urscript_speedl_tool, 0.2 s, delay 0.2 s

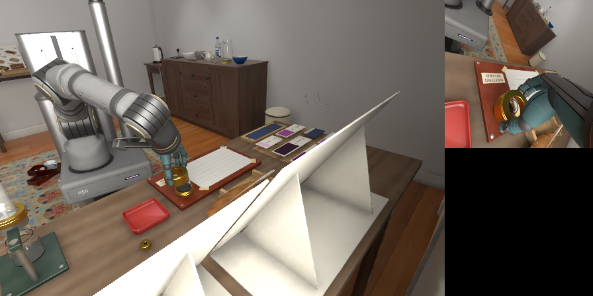R -131 322 507, 0 100 0, 18 0 98, 52, tips 12 4 105, 19 69 105, 4 69 105. Base. Camera 1144, -2 45 89, 100 5 0

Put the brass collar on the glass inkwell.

speedl(in_tool([-0.002, 0.004, -0.001, -0.01, 0.00, -0.07]), a=5)
rq_move(136)
set_thumb([0.008, 0.003, 0.000])
set_index([0.000, 0.000, 0.000])
set_middle([0.000, 0.000, 0.000])
set_base([0.000, 0.000, 0.00])
